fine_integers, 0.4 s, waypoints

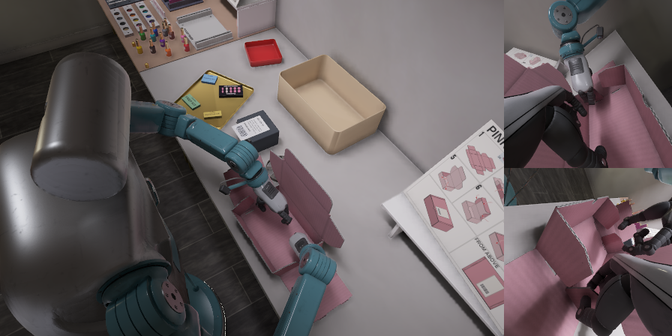R 484 -160 30, 43 -5 -90, -3 100 -7, 0, tips 17 35 106, 20 49 106, 7 46 60. L 438 -36 90, 9 -4 -100, -41 91 -7, 38, tips 16 -10 117, 16 -81 115, 6 -44 74. Base. Camera 135 -437 1030, 28 51 -81, 88 -48 1
48380,-15984,3002,-563,26955,-882,0,1719,3461,10619,1973,4873,10609,671,4570,5987,43766,-3575,9017,-6549,29917,-850,3790,1557,-968,11717,1556,-8118,11469,581,-4398,7430,0,0,0

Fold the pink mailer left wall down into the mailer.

48481,-16113,1474,-581,27199,-856,0,1958,5052,9765,2262,3623,9740,637,4488,6300,35147,-3551,9132,-10475,30245,-2256,1997,1571,-2698,10695,1655,-6682,10647,581,-4398,7230,-38,-39,-2
